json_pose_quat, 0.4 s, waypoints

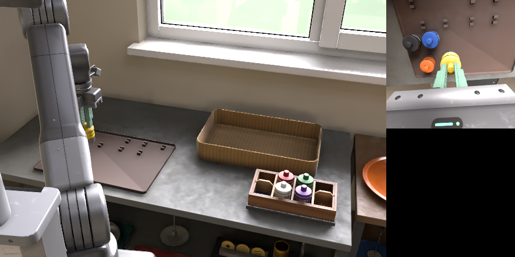R 630 184 148, 0 0 -100, -19 -98 0, 14. Base. Camera -540 -289 858, 85 9 -51, 11 -99 0
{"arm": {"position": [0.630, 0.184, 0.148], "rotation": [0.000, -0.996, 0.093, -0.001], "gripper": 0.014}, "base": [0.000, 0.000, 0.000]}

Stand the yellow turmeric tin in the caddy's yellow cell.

{"arm": {"position": [0.618, 0.104, 0.190], "rotation": [0.000, -0.996, 0.093, 0.000], "gripper": 0.000}}
